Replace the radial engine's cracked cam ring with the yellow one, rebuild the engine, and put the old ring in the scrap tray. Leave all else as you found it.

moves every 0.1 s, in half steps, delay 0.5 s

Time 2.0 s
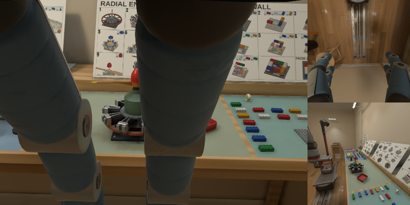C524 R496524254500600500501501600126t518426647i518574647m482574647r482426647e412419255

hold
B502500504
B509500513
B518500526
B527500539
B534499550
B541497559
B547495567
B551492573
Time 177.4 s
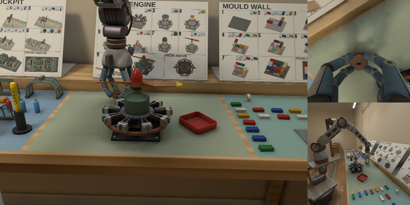C524 R471579450500600500590500457021t519482646i518519646m482520646r482481646e453456380

hold
R509488507500504500500
R521476510500508500500
R549474508500512500500
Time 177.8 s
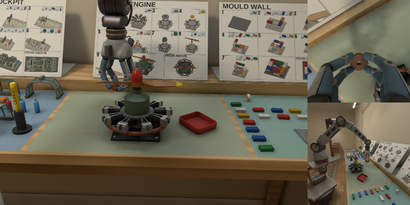C524 R471573450500600500590500457021t519482646i518519646m482520646r482481646e453452378

R576480502500516500500
R593486489500518502500
R597490477500518500500
R596492465500520500500
R591494457500520500500
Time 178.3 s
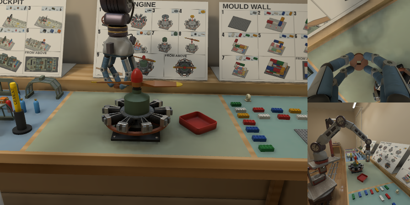C524 R473571451500600500589500454021t519482646i518519646m482520646r482481646e453452377

R589496451500520498500
R584498448500518498500
R582498440500518500500
R577500434500520500500
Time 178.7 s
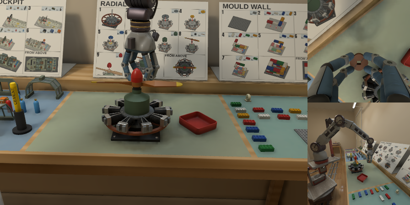C524 R491568449500600500582500443021t519482646i518519646m482520646r482481646e463453375

R571502431500520500500
R565504425498520500500
R552508422498518498500
R536516423500518498500
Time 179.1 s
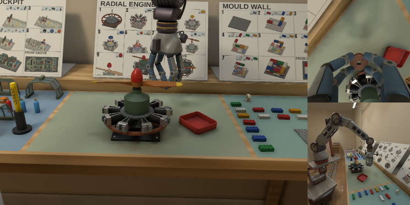C524 R510567439500600500573500432021t519482646i518519646m482520646r482481646e472452370

R518520443500514500500
R504522468500508500500
R497516486
hold
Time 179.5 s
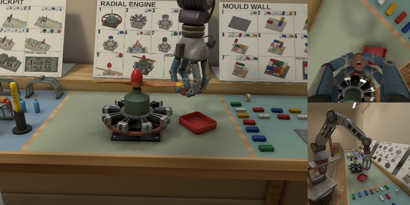C524 R526567423500600500562501422021t519482646i518519646m482520646r482481646e480450362

R500500500498502500500
hold
hold
R500500500
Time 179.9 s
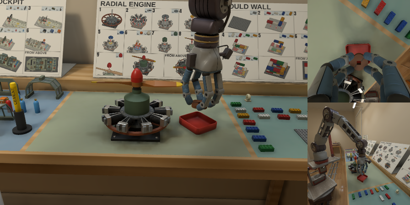C524 R531571411500600501554501416021t519482646i518519646m482520646r482481646e483448357

hold
hold
R502518504
R503536508
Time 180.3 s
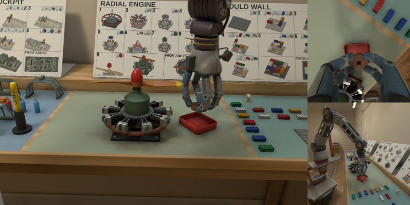C524 R531572410500600500553500415021t519482646i518519646m482520646r482481646e483448357

R502546506
R500542502
R502534500
R500524500
R500512500
hold
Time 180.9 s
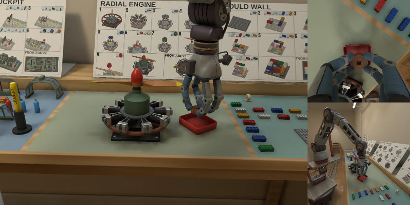C524 R531576411500600500553500415021t519482646i518519646m482520646r482481646e485450359

R500500500
hold
Rt499507498i501488496m501488497r501511497
Rt500502499i500496499m500496499r500504499
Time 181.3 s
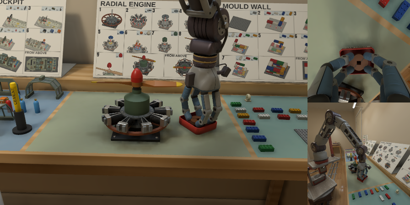C524 R531583411500600500553500415021t519482646i518519646m482520646r482481646e487454361

Rt500499500i500501500m500501500r500499500
hold
Ri500501500
Rt500499500m500501500r500499500
Rt500497500i500503500m500503500r500497500
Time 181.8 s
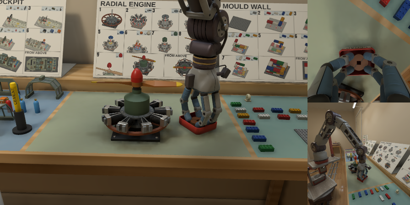C524 R531584412500600500553500415021t519481646i518519646m482520646r482480646e487455361

hold
hold
Rr500500499
Rt500499500r500501500
hold
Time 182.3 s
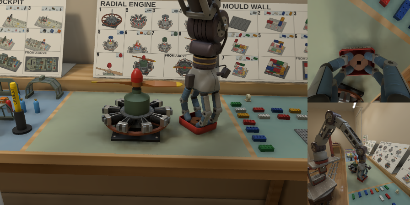C524 R531584412500600500553500415025t519480646i518521646m482522646r482478646e487455361

hold
R500498500
R500492500
R500484500r500499500
R500476500t500499500i500501500
R500472500r500498500
R500474500
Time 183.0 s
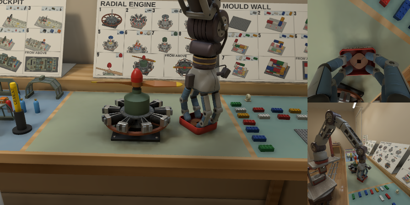C524 R531583412500600500553500415031t519476646i518524646m482525646r482477646e487455361

R500484500
hold
hold
hold
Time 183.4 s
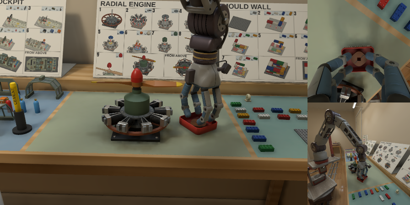C524 R531580412500600500553500415032t519476646i518524646m482525646r482476646e486453360

R500482500t500495500i500504500m500504500r500496500
R502460498t500492500i500508500m500508500r500492500
R504432494t500490500i500511500m500510500r500490500
R505414490t500489500i500512500m500511500r500489500
R507400485t500489500i500512500m500511500r500489500
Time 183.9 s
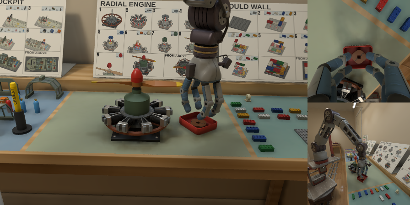C524 R531577411500600500553500415033t519475646i518525646m482525646r482475646e485451359

R509398483
R509396483
R509396485
R509400485
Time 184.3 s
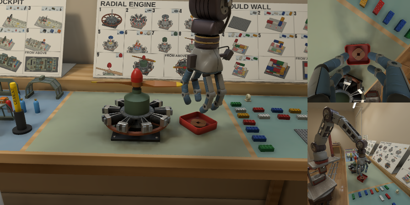C524 R531569411500600500553500415047t519468646i518531646m482532646r482468646e483447356

R509408483500498500500
R507428485
R505452492
R502478498
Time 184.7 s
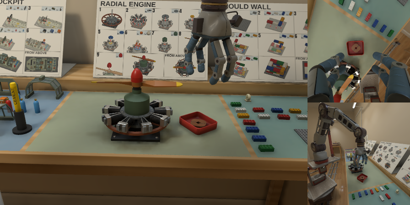C524 R533547408500600500553500415069t519457646i518542646m482542646r482458646e477438347

hold
hold
hold
hold
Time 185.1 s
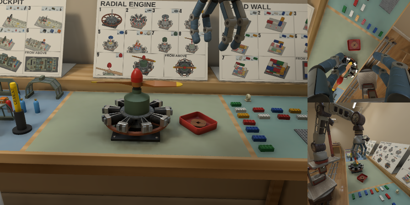C524 R535527404501600501554500416070t519457646i518543646m482542646r482458646e473432341

hold
hold
hold
hold
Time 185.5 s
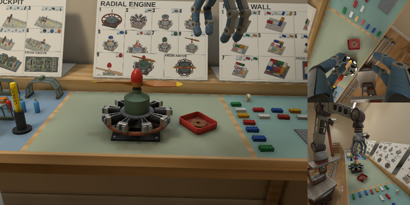C524 R535524404500600500554500416070t519457646i518543646m482542646r482458646e473432340

hold
hold
hold
hold
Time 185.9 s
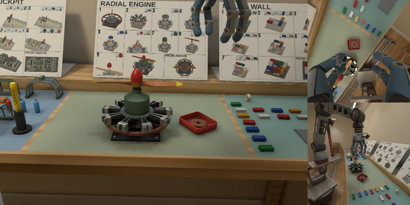C524 R535524404500600500554500416070t519457646i518543646m482542646r482458646e473432340

hold
hold
hold
hold
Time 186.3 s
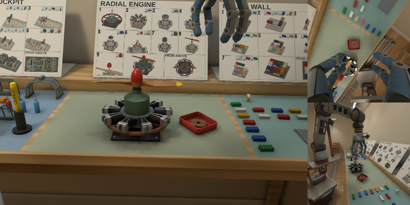C524 R535524404500600500554500416070t519457646i518543646m482542646r482458646e473432340

done
